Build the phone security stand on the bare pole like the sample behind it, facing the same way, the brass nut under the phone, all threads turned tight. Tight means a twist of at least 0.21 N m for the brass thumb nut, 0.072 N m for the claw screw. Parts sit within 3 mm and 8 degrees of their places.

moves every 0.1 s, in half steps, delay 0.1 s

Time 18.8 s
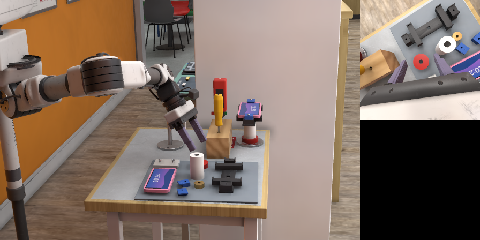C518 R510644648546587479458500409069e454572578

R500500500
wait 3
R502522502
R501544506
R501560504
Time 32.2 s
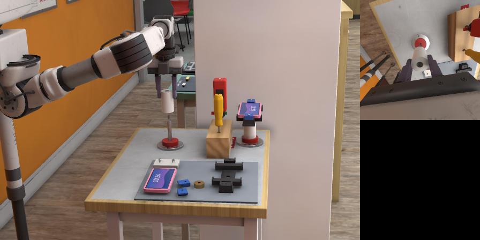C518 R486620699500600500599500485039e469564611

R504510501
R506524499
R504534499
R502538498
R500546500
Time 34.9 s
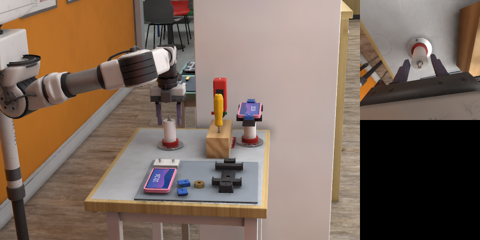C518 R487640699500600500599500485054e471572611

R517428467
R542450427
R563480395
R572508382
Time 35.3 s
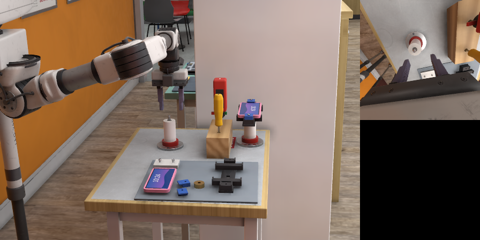C518 R493628689500600500599500485054e467568600

R572528380
R572536382
R570538382
R570538382498500498500
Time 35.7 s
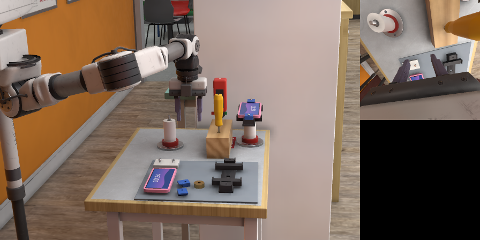C518 R507633665500600500599500486054e461574585

R570538382
R570538384
R566540389
R560538398
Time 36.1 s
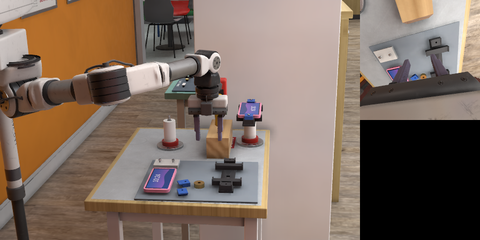C518 R521641640500600500599500486054e456580577

R548538420498500500500
R529536449
R513528478
hold
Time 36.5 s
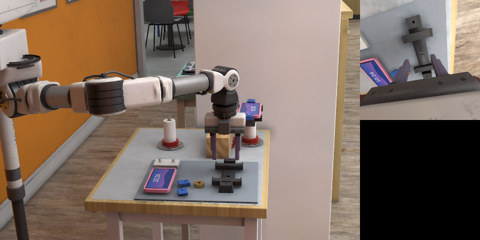C518 R529649626500600500599500485054e456584575

R502502500
hold
hold
hold
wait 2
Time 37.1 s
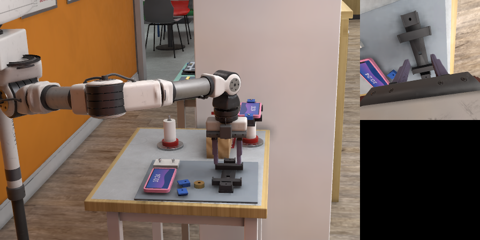C518 R530650626500600499599499486054e456585575

R500516500500498500500
R502532502502496500500
R502544502
R500546500
R500538498
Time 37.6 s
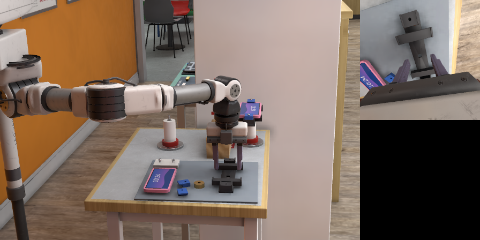C518 R530656626500600500599500487054e456589575

R500526500
R500514500
hold
hold
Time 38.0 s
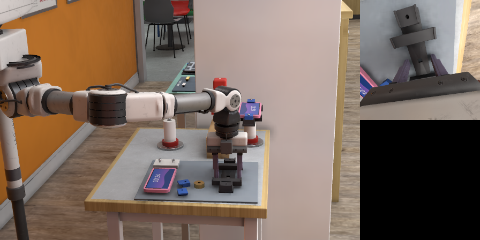C518 R530661626500600500599500487054e456590575

hold
R500500500500500500460
R500500500500500500460
R500500500500500500460
R500500500500500500460
R500500500500500500490
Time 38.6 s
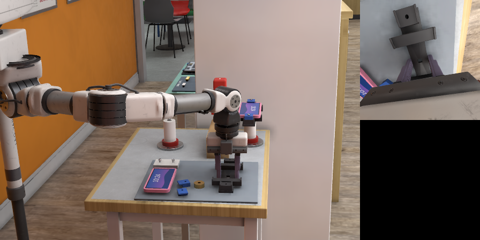C518 R530661626500600500599500487040e456590575

R500500500500500500490
R500484500500500500490
R498458502
R483430515
R458412536
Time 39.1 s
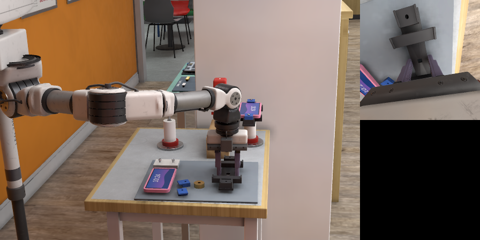C518 R530656626500600500599500487040e456587574

R433412557
R413428572
R405446582
R403458590e500472510
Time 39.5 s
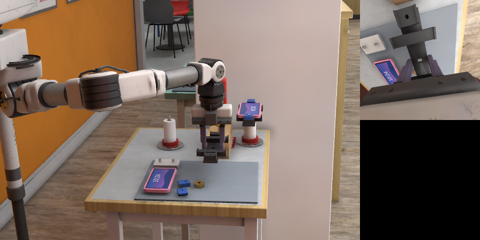C518 R515640638501600500599499487040e452576574

R409462599502502502500
R420462610
R432460619
R443460625
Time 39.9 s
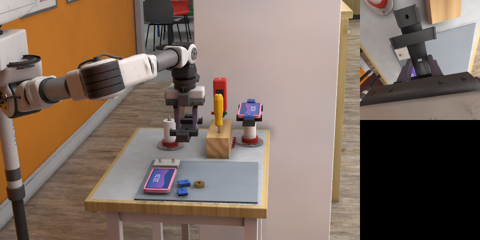C518 R498632659500600500599500486040e457571582

R456462630
R466468632
R472486625
R477512610
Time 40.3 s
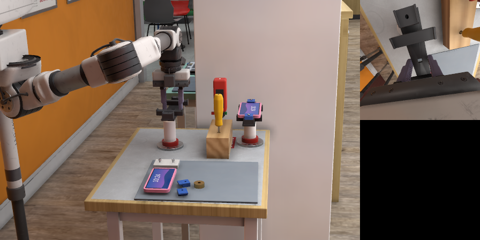C518 R490625682500600500599500486040e464566596

R483532578
R492542537
R500534510
R500518498
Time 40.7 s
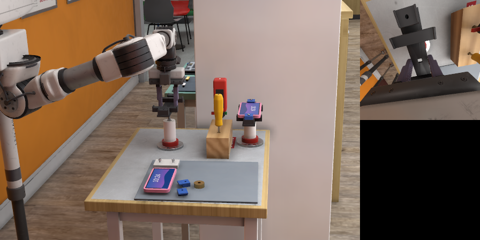C518 R487630699500600500599500486040e470568611

R500504500
hold
hold
hold
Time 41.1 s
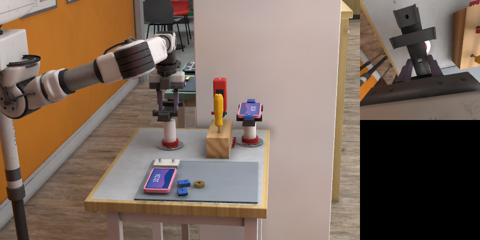C518 R487633699500600500599500486040e470569611

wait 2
R500512498500502500500
R500522498
R500528498
R500524498
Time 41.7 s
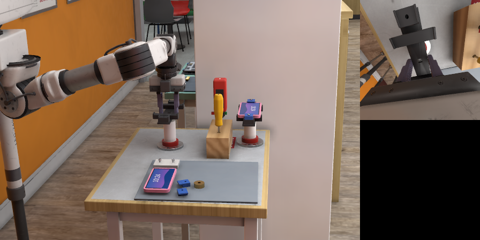C518 R487636699500600500599500485040e471571610

R500520500
R500516500
R500510500
hold
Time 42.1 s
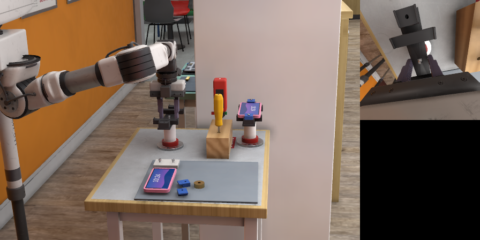C518 R487640699500600500599500485040e471572611

hold
R500502500500500500513
hold
hold
hold
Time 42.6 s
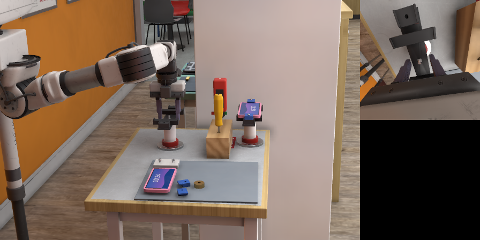C518 R487640699500600500599500485053e471572611

R500486500
R500462500
R503440484500496500490
R509430457500490500500
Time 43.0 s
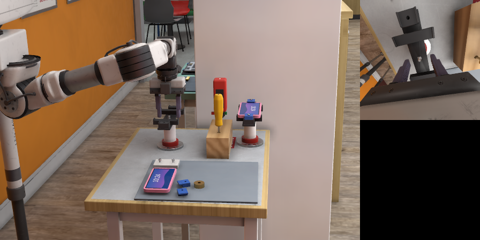C518 R487633698500600500599500487053e470569610

R521446421500480500500
R530478388498464500500
R534508370498452500500
R534526366498446500500
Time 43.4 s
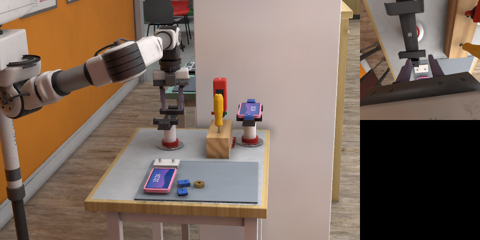C518 R492627681500600500600500505043e465568598

R534534368500446502500
R534536368498444502500
R536536369498444500500
R534538370498442500500
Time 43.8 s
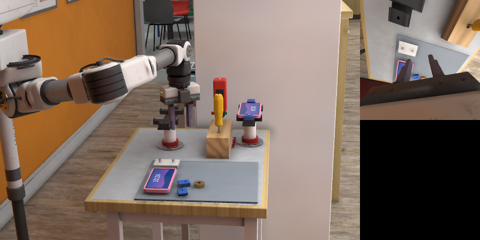C518 R499634650500600500588500547043e452578573

R534538370498442500500
R534540370498442500500
R532544376498444500500
R527550391500448502500
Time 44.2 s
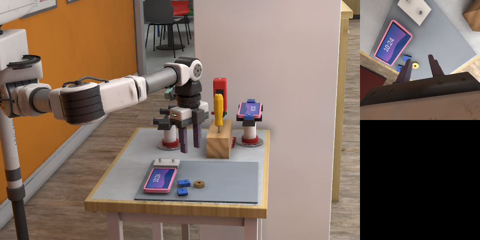C518 R505643624501600500563500578043e441586561

R521550421500456502500
R513546456498468500500
R503534484498482500500
R500518498
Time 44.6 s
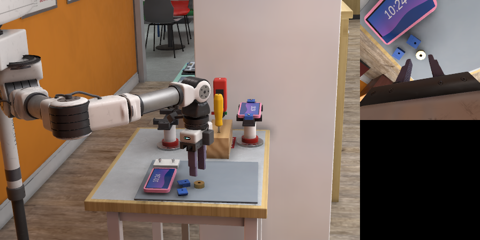C518 R508652613500600500542500591043e437591558

hold
hold
hold
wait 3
R504518501500498498500
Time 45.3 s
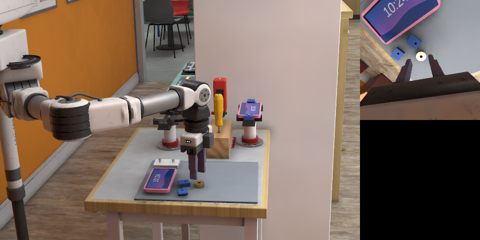C518 R508652613500600500542500591043e437591558

R508538502500496498500
R506542501
R502532500
R500518500
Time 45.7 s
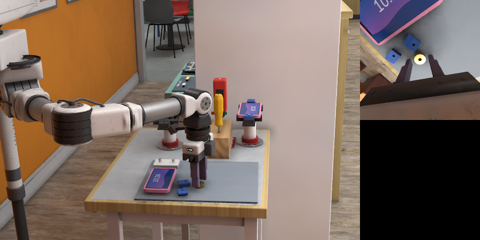C518 R509659613501600500540500592043e438594558

hold
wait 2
R500500500500500500460
R500500500500500500460
R500500500500500500460
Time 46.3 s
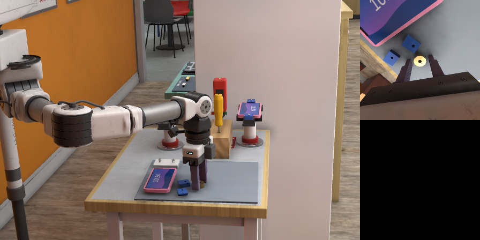C518 R509661613501600500540499591042e438595558

R500500500500500500465
hold
hold
R500484502
R499460504
